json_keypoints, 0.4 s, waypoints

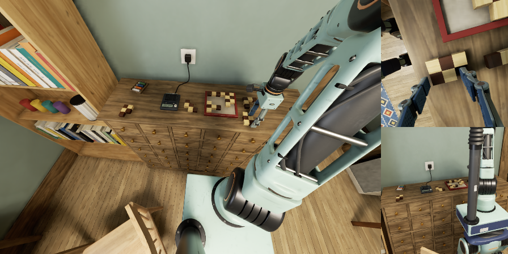R 404 -136 32, 0 0 -100, 100 0 0, 65. Base. Head 6 57. Camera -11 142 547, 54 5 -84, 10 -100 0
{"arm": {"points": [404.1, -136.1, 151.9, 361.8, -135.8, 31.9, 446.3, -135.9, 31.9]}, "base": [0.0, 0.0, 0.000], "head": [0.099, 0.998]}

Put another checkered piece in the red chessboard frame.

{"arm": {"points": [404.0, -136.1, 152.0, 372.8, -135.8, 32.0, 435.4, -136.0, 32.1]}, "base": [-0.1, -0.1, 0.000]}
